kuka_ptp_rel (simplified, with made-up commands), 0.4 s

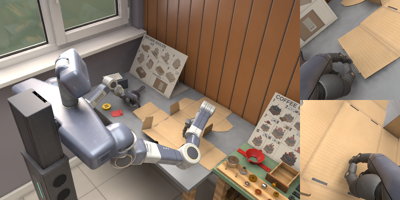R joints 26 69 -65 49 75 -84 -61, 595 -195 31, -7 -29 -96, 20 93 -30, 0, tips 33 78 94, 29 110 121, 5 40 64, -10 38 59, -22 38 55. L joints 42 33 -39 88 33 -82 -7, 538 251 12, -10 -9 -99, -98 20 7, 0, tips 33 -78 94, 29 -110 121, 6 -41 64, -10 -38 59, -22 -38 55. Torso joints 446. Base. Camera -393 -818 1175, 57 55 -61, 70 -72 1

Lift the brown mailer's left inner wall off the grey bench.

R: PTP_REL {A1 0.01, A2 -0.06, A3 -0.01, A4 -0.06, A5 -0.01, A6 0.07, A7 -0.07}
L: PTP_REL {A1 0.86, A2 1.47, A3 1.96, A4 -0.71, A5 8.03, A6 -1.31, A7 1.22}
